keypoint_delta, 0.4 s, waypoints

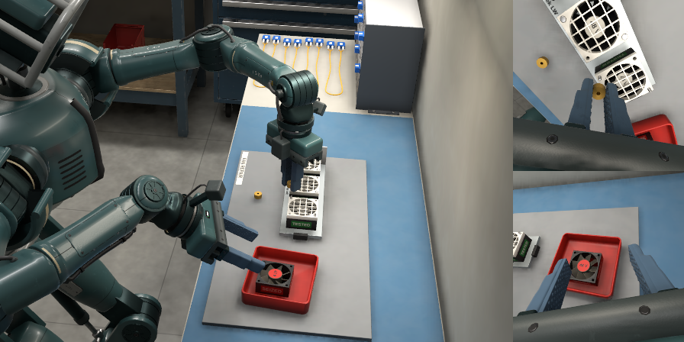R 11 781 883, 81 57 11, 14 0 -99, 68. L 88 823 1134, 0 100 0, 65 0 -76, 15. Base. Camera 917, 1 58 82, 100 -2 0

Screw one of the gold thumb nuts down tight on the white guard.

R500500500 L501508500491500511510500489 B500500500
